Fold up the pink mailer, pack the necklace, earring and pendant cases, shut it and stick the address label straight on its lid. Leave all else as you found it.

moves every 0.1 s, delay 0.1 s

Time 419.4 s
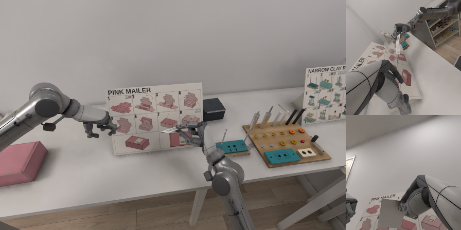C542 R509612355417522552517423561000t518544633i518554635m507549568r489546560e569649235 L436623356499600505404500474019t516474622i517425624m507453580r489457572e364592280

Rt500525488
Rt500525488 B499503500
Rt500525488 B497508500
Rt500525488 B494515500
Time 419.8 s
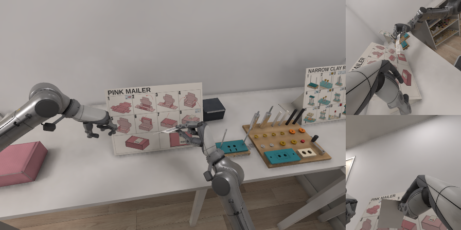C542 R509612355417522551518423561000t518544633i518554635m507549568r489546560e567649235 L435623356499600505404500474019t516474622i517425624m507453580r489457572e362592279

Rt500525488 B492521500
Rt500525488 B490526500
Rt500525489 B488532500
Rt500525489 B487537500
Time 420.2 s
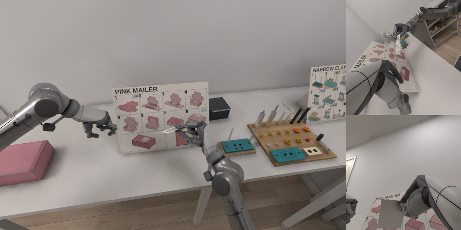C542 R509611355417522551517423561000t518544633i518554635m507549568r489546560e568649235 L435623356499600505404500474019t516474622i517425624m507453580r489457572e363592279

Rt500525489 B485542501
Rt500525488 B483547501
Rt500525488 B481550500
Rt500525488 B479554500
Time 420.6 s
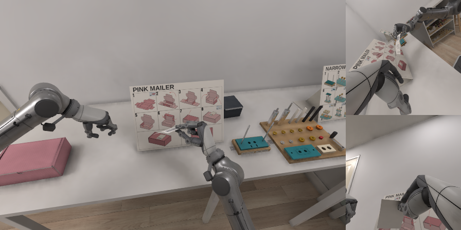C542 R509612355417522551518423561000t518544633i518554635m507549568r489546560e568649235 L435623356499600505404500474019t516474622i517425624m507453580r489457572e363592279

Rt500525489i507467480 B478558501
Rt500525489 B478561501
Rt500525489 B477564501
Rt500525489 B476565501
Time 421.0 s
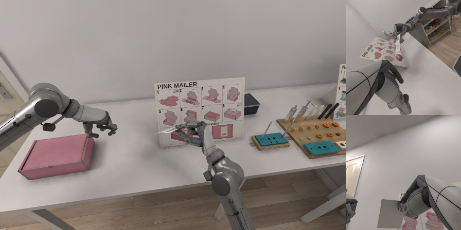C542 R509611355417522551517423561000t518544633i518554635m507549568r489546560e568649235 L435623356499600505404500474019t516474622i517425624m507453580r489457572e363592280

Rt500525488 B475566501
Rt500525488 B475567500
Rt500525489 B475567500
Rt500525489 B475567501
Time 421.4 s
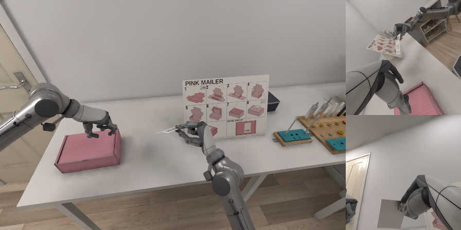C542 R509611355417522551517423561000t518544633i518554635m507549568r489546560e568649235 L436623356499600505404500474019t516474622i517425624m507453580r489457572e364592280

Rt500525489 B475566501
Rt500525489 B476565501
Rt500525489 B476563500
Rt500525489 B477561500
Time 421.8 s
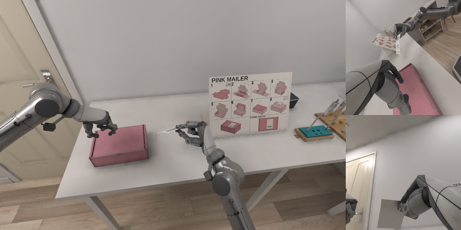C542 R509612355417522551517423561000t518544633i518554635m507549568r489546560e569649235 L436623356499600505404500474019t516474622i517425624m507453580r489457572e364592280

Rt500525489 B479557501
Rt500525489 B480554501
Rt500525489 B481551500
Rt500525489 B483546500
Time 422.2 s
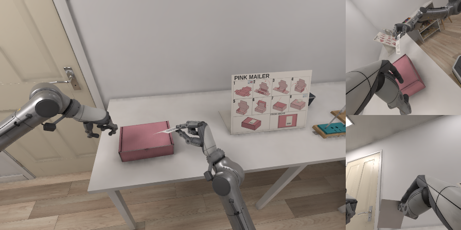C542 R510612355417522552517423561000t518544633i518553635m507549568r489546560e569649235 L436623357499600505404500474019t516474622i517425624m507453580r489457572e364592280

Rt500525489 B485541501
Rt499525489 B486537501
Rt499525489 B488532500
Rt499525489 B491526500
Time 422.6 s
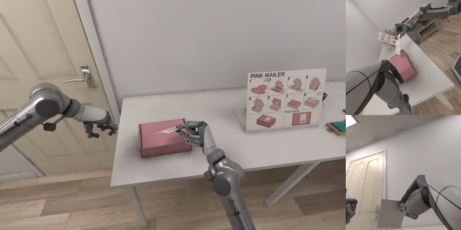C542 R510612355417522552517423561000t518544633i518553635m507549568r489546560e568649235 L436623357499600505404500474019t516474622i517425624m507453580r489457572e363592280

Rt499525489 B493520500
Rt499525489 B494514500
Rt499525489 B496508500
R502499498t499525489
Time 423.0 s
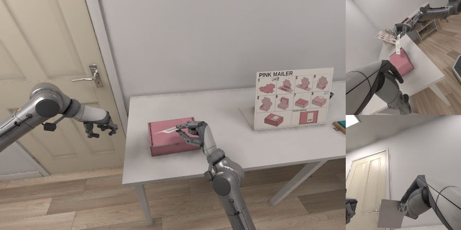C542 R510612355417522552517423561000t518544633i518553635m507549568r489546560e569649235 L436623356499600505404500474019t516474622i517425624m507453580r489457572e365592280

Rt499525489
Rt499525489
Rt499525489
Rt499524489
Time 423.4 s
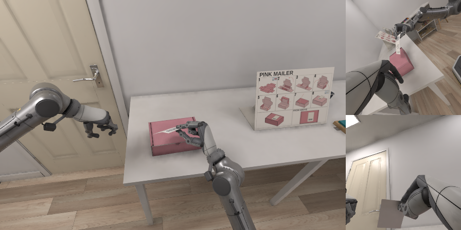C542 R509612355417522551518423561000t518544633i518553635m507549568r489546560e568649235 L436623356499600505404500474019t516474622i517425624m507453580r489457572e364592280

Rt499524489
Rt499524489
Rt499524489
Rt499524489
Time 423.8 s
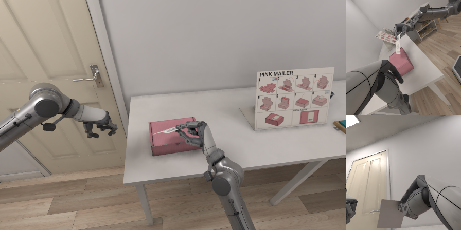C542 R509612355417522551517423561000t518544633i518553635m507549568r489546560e569649235 L436623356499600505404500474019t516474622i517425624m507453580r489457572e364592280

Rt499524489
Rt499524489e504499503
Rt499524489i507466479e516498506
Rt499524489e524497509
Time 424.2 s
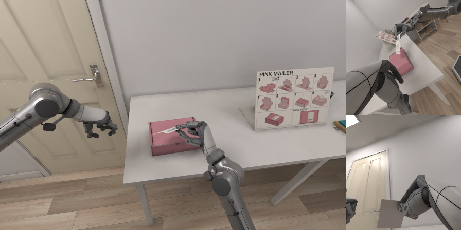C542 R509612355417522551518423561000t518544633i518553635m507549568r489546560e569649235 L436623356499600505404500474019t516474622i517425624m507453580r489457572e364592280

Rt499524489e522496509
Rt499524489e517496508
Rt499524489e513497507
Rt499524489
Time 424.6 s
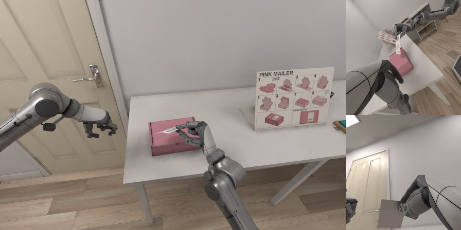C542 R509612355417523551517423561000t518544633i518553635m507549568r489546560e578648238 L436623356499600505404500474019t516474622i517425624m507453580r489457572e364592280

Rt499524489e506498505
Rt499524489
Rt499524489
Rt499524489
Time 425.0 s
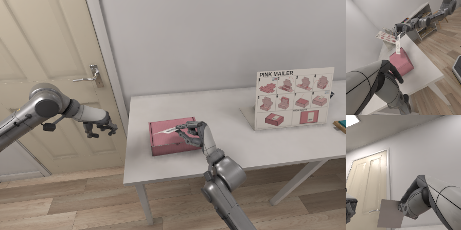C542 R509612355417523551517423561000t518544633i518553635m507549568r489546560e581647239 L436623356499600505404500474019t516474622i517425624m507453580r489457572e364592280

Rt499524489
Rt499524489
Rt499524489e494501504
Rt499524489e490502503
Rt499524489e484503502
Rt499524489e475505499
R501499501500501499500t499524489e467505498 L504499501
R502499508500505497500t499524489e467504502 L512500507
R499498512501508494500t499524489e482499514 L522501514
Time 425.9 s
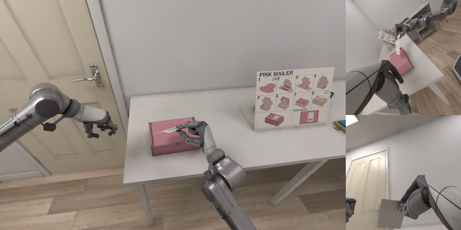C542 R511612357418523553519424562000t518544633i518553635m507549568r489546560e578648239 L436623357499600505404500474019t516474622i517425624m507453580r489457572e364592280

R505501525499514491500t499524489e504494528 L534501523
R505502534499518489500t499524489e522488542 L543502529
R500505540499521486500t499524489e529483554 L546502530
R497508544500523484500t499524489e526480557 L545501529
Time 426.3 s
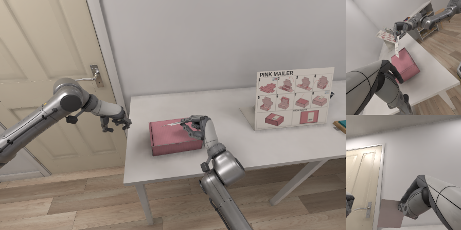C542 R515611364428530563521423560000t518544633i518553635m507549568r489546560e577647244 L450624366499600505404500474019t516474622i517425624m507453580r489457572e374596294

R500504538503520487500t499524489e513484546 L544502530
R503500520502511493500t499524489e499492522 L544502530
R503500506t498524489 L545502528
R502498499t498524489 L542501526
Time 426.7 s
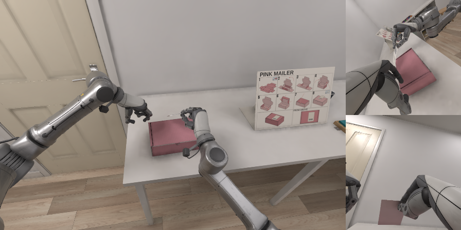C542 R515615379453541579522419555000t518544633i518553635m507549568r489546560e582642260 L469626379498600504404500474019t516474622i517425624m507453580r489457572e391599309

R501498498500500500500t498524489 L534501521501500500500
Rt498524489 L523500515
Rt498524489 L511500507
R500499498t498524489
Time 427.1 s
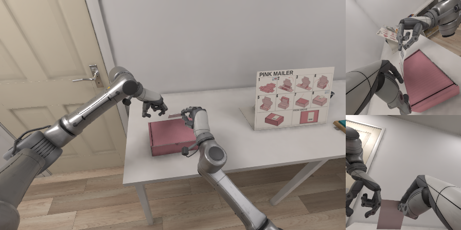C542 R515615380454541579522419555000t518544633i518553635m507549568r489546560e581641260 L483627389498600504403499474019t516474622i517425624m507453580r489457572e404599319

Rt498524489
Rt498524490
Rt498524490
Rt498524490
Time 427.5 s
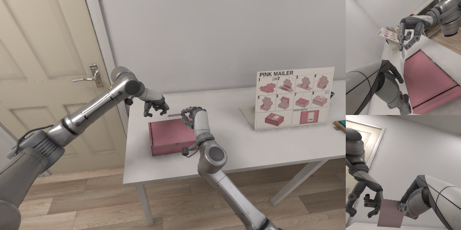C542 R515615380454541579522419555000t518544633i518553635m507549568r489546560e582642260 L484627390499600505403500474019t516474622i517425624m507453580r489457572e405599320

Rt498524489 L500499500
Rt498524489 L500499500
R501499499t498524489
Rt498524489
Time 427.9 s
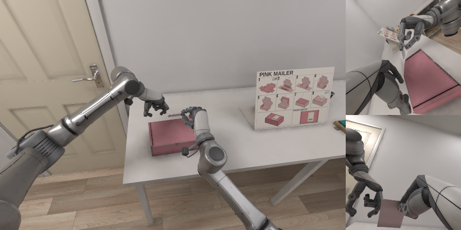C542 R515615380454541579522419555000t518544633i519553635m507549568r489546560e582642260 L484627390499600505404500474019t516474622i517425624m507453580r489457572e405599320

Rt498524489
R500499499t498524489
R500502501t498524489
R499507504t498524489
R499511505500500499500t498524489e496500503
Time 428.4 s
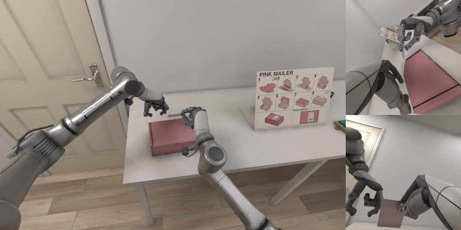C542 R515616381454541579522419555000t518544633i519553635m507549568r489546560e581642260 L484627390499600505404500474019t516474622i517425624m507453580r489457572e405599320

R500512504t498524489e501499504
R502513498t498524489e502500498
R503514491t498524489e502503491
R503515486498500500500t498524489e502504487 L509500500
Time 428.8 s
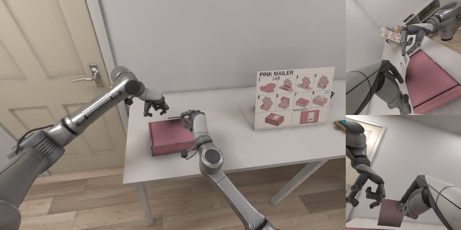C542 R515623381455542579521419555000t518544633i519553635m507549568r489546560e581643258 L484627390499600505404500474019t516474622i517425624m507453580r489457572e405599320

R503515484495500499500t498524489 L520501502
R503515485494500499500t498524489 L526502504
R503514488493500499500t498524489 L527503504
R502513491493500499500t498524489 L527503504
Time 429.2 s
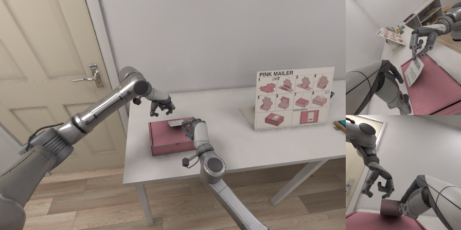C542 R516629376455547576520423560000t518544633i519553635m507549568r489546560e582644254 L493628392499600505403500474019t516474622i517425624m507453580r489457572e411599322

R501511494494500499500t498524489 L527503503
R501506497496500499500t498523489 L518501502
R500501498498500499500t498523489 L507500500
Rt498524489 L501499499
